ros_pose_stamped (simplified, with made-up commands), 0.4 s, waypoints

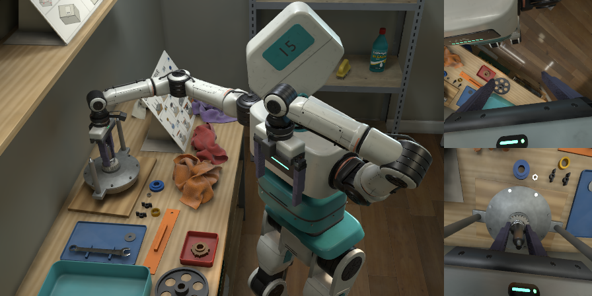R 415 -642 131, 0 0 -100, 75 66 0, 40. L 272 139 447, 0 0 -100, 0 100 0, 128. Base. Camera 951 866 1330, -46 -65 -61, -80 60 -4
right_pose: {position: {x: 0.4149, y: -0.6417, z: 0.1309}, orientation: {x: 0.414, y: 0.910, z: 0.000, w: 0.000}}
right_gripper: {position: 0.0405}
left_pose: {position: {x: 0.2715, y: 0.1388, z: 0.4473}, orientation: {x: 0.000, y: -1.000, z: 0.001, w: 0.000}}
left_gripper: {position: 0.1280}
base: {forward: 0.0000, left: 0.0000, turn_left: 0.000}

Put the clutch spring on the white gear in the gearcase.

right_pose: {position: {x: 0.4149, y: -0.6416, z: 0.1289}, orientation: {x: 0.414, y: 0.910, z: 0.000, w: 0.001}}
right_gripper: {position: 0.0357}
left_pose: {position: {x: 0.2715, y: 0.1388, z: 0.4473}, orientation: {x: 0.000, y: -1.000, z: 0.000, w: 0.000}}
